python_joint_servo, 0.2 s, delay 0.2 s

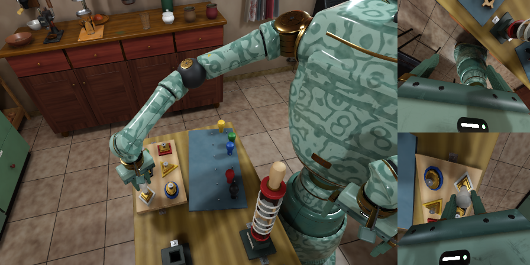R joints 75 36 -92 47 111 -82 -54, 574 -375 101, 0 0 -100, 100 -1 0, 33. L joints 90 45 -104 142 102 -99 130, 282 157 220, 4 0 -100, 0 -100 0, 110. Torso joints 383. Base. Camera 687 140 810, -42 -58 -70, -78 63 -6
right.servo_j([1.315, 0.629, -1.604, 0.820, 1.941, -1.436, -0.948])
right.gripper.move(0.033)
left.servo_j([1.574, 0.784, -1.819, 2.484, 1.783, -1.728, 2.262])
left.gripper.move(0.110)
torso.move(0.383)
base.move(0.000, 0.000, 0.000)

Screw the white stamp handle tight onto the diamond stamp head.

right.servo_j([1.335, 0.628, -1.664, 0.823, 1.971, -1.407, 0.010])
right.gripper.move(0.001)
left.servo_j([1.571, 0.785, -1.820, 2.482, 1.781, -1.727, 2.260])
